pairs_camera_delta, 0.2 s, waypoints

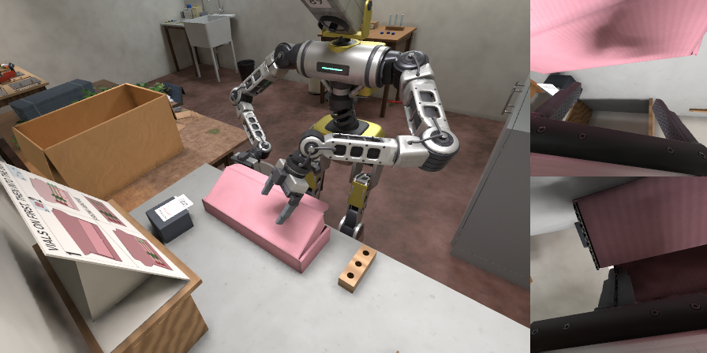R -144 -1 1059, -66 53 -54, 74 34 -58, 2. L 22 80 788, -45 77 45, 33 61 -72, 110. Base. Camera 1535, -11 -78 -62

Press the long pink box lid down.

R: position x=+0 y=+1 z=+1 rotation rx=+0.4 ry=+0.1 rz=-0.3 grip=-2 | L: position x=-37 y=+4 z=+32 rotation rx=+10.7 ry=+10.7 rz=+6.6 grip=+1
